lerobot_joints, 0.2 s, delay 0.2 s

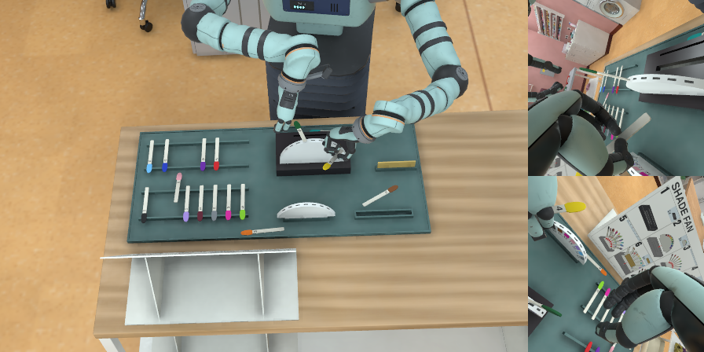R joints 109 32 -72 82 124 -132 113, 533 -31 240, -26 -30 -92, 97 -6 -25, 15, tips 13 25 105, 20 53 105, 5 53 106. L joints 66 42 -29 84 124 -98 -41, 569 107 161, 31 -17 -93, 32 94 -7, 0, tips 15 -30 91, 16 -48 92, 5 -37 57. Torso joints 215. Base. Camera 1625 192 1605, -56 -14 -82, -17 98 -6
{"right_j1.pos": 109.0, "right_j2.pos": 32.1, "right_j3.pos": -71.7, "right_j4.pos": 82.1, "right_j5.pos": 123.5, "right_j6.pos": -131.8, "right_j7.pos": 113.0, "right_grip.pos": 19, "right_thumb_x.pos": 13.0, "right_thumb_y.pos": 25.3, "right_thumb_z.pos": 104.5, "right_index_x.pos": 20.3, "right_index_y.pos": 53.3, "right_index_z.pos": 105.0, "right_middle_x.pos": 5.1, "right_middle_y.pos": 53.3, "right_middle_z.pos": 105.5, "left_j1.pos": 65.5, "left_j2.pos": 41.8, "left_j3.pos": -28.8, "left_j4.pos": 84.1, "left_j5.pos": 124.0, "left_j6.pos": -97.8, "left_j7.pos": -41.5, "left_grip.pos": 0, "left_thumb_x.pos": 14.8, "left_thumb_y.pos": -29.7, "left_thumb_z.pos": 90.7, "left_index_x.pos": 16.0, "left_index_y.pos": -48.0, "left_index_z.pos": 91.8, "left_middle_x.pos": 5.4, "left_middle_y.pos": -36.8, "left_middle_z.pos": 56.5, "t1.pos": 214.7, "forward.pos": 0.0, "left.pos": 0.0, "turn_left.pos": 0.0}

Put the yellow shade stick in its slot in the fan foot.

{"right_j1.pos": 108.9, "right_j2.pos": 32.1, "right_j3.pos": -71.7, "right_j4.pos": 81.9, "right_j5.pos": 123.4, "right_j6.pos": -131.8, "right_j7.pos": 112.9, "right_grip.pos": 19, "right_thumb_x.pos": 13.1, "right_thumb_y.pos": 26.0, "right_thumb_z.pos": 104.6, "right_index_x.pos": 20.4, "right_index_y.pos": 53.3, "right_index_z.pos": 105.0, "right_middle_x.pos": 5.1, "right_middle_y.pos": 53.2, "right_middle_z.pos": 105.5, "left_j1.pos": 45.9, "left_j2.pos": 55.3, "left_j3.pos": -14.3, "left_j4.pos": 118.2, "left_j5.pos": 109.3, "left_j6.pos": -78.2, "left_j7.pos": -26.9, "left_grip.pos": 0, "left_thumb_x.pos": 15.3, "left_thumb_y.pos": -32.7, "left_thumb_z.pos": 89.4, "left_index_x.pos": 15.8, "left_index_y.pos": -46.1, "left_index_z.pos": 90.5, "left_middle_x.pos": 5.3, "left_middle_y.pos": -36.8, "left_middle_z.pos": 56.7, "t1.pos": 214.7, "forward.pos": -0.1, "left.pos": 0.0, "turn_left.pos": 0.0}
